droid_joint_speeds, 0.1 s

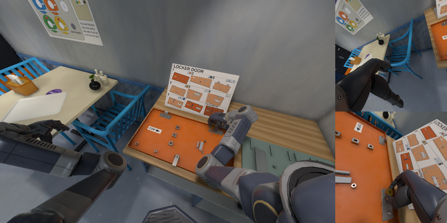R joints 4 34 48 76 11 -91 -75, 513 -375 31, 0 1 -100, 89 45 0, 9, tips 16 30 124, 15 63 125, 6 45 62, -10 43 56, -22 42 51. L joints -12 50 55 113 -17 -114 -53, 449 350 222, 0 0 -100, -100 0 0, 96, tips 15 12 123, 21 -106 124, 4 -106 125, -13 -107 122, -28 -104 102. Torso joints 606. Base. Camera 112 -16 667, 67 -13 -73, -19 -98 0

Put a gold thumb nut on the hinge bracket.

[0.01, -0.02, 0.00, -0.05, 0.01, 0.05, -0.02, 1.00, 0.000, 0.000, 0.000, 0.000, 0.000, 0.000, 0.000, 0.000, 0.000, 0.000, 0.000, 0.000, 0.000, 0.000, 0.000, 0.00, 0.00, 0.00, 0.00, 0.00, 0.00, 0.00, 0.00, 0.000, 0.000, 0.000, 0.000, 0.000, 0.000, 0.000, 0.000, 0.000, 0.000, 0.000, 0.000, 0.000, 0.000, 0.000, 0.000, 0.000, 0.000, 0.00]
